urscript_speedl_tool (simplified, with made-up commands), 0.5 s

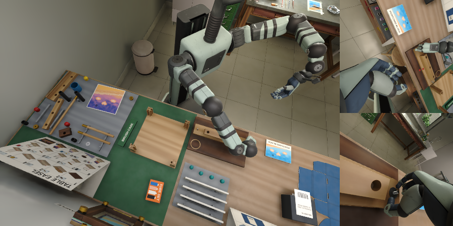R 467 935 235, 1 100 -1, 74 0 67, 17, tips 14 19 91, 14 58 91, 5 38 54, -9 35 48. L 581 718 446, -93 27 -24, -33 -91 25, 20, tips 12 -23 105, 18 -55 105, 4 -55 105, -10 -56 102. Base. Camera 962, 3 91 42, 100 -3 0

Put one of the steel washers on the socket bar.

right: speedl(in_tool([-0.001, 0.000, -0.019, 0.00, 0.00, 0.00]), a=5)
right: rq_move(185)
right: set_thumb([0.000, 0.000, 0.000])
right: set_index([-0.001, 0.006, 0.000])
right: set_middle([0.000, -0.001, 0.012])
right: set_ring([0.000, -0.002, 0.009])
left: speedl(in_tool([0.000, 0.000, 0.000, 0.00, 0.00, 0.00]), a=5)
left: rq_move(194)
left: set_thumb([0.000, 0.000, 0.000])
left: set_index([0.000, 0.000, 0.000])
left: set_middle([0.000, 0.000, 0.000])
left: set_ring([0.000, 0.000, 0.000])
set_base([0.000, 0.000, 0.000])
